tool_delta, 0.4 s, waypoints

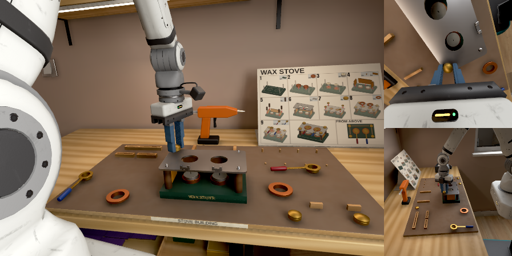R -56 224 569, 0 100 0, -59 0 -81, 24. Base. Camera 329, -2 30 95, 100 6 0

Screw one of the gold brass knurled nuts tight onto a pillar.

R500500500500500606510 B500500500
